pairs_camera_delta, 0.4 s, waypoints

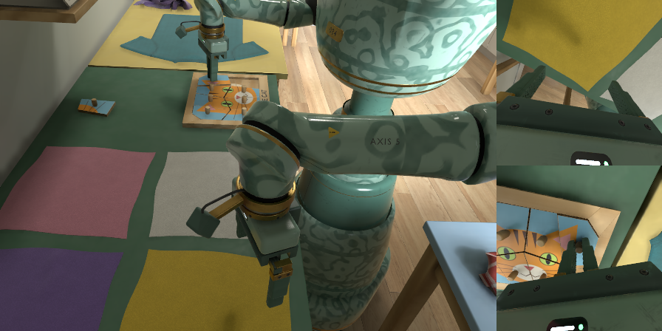R -106 -267 1101, -6 76 65, -41 -61 68, 12. L 14 135 526, -4 76 65, -35 -62 71, 110. Base. Camera 1307, 5 -76 -65

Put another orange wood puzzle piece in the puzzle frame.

R: position x=+0 y=+3 z=+2 grip=-5 | L: position x=+0 y=+0 z=+0
